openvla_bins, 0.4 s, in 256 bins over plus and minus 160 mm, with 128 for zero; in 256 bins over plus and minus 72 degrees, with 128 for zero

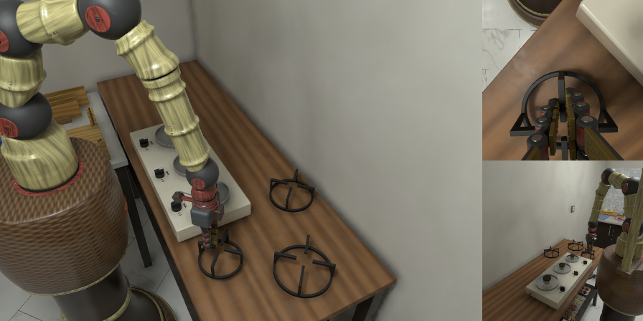R -93 239 1129, 0 75 66, 29 -63 72, 7. Base. Camera 1008, -1 -76 -66

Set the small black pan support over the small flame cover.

123 66 107 128 128 128 1 128 128 128
